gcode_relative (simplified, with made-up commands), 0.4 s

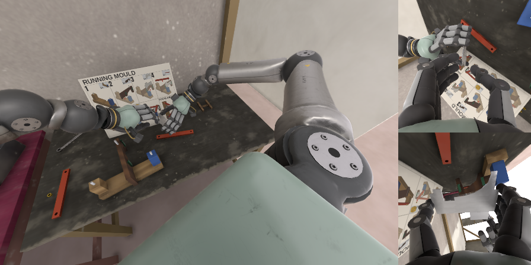R 543 -192 131, 12 83 -54, -95 25 17, 118, tips 0 -69 146, 23 66 147, 0 66 147, -23 67 147. L 514 -123 204, 24 -66 -71, 17 75 -64, 21, tips 0 20 145, 23 -19 147, 0 -19 147, -23 -19 147. Base. Camera 113 -49 588, 48 -39 -79, -63 -78 0

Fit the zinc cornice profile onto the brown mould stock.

T1 G91 G1 X-0.7 Y7.1 Z0.7 A1.5 B-2.4 C1.7 S103.1
T2 G91 G1 X-0.3 Y0.0 Z-0.1 A0.0 B0.0 C0.0 S21.7
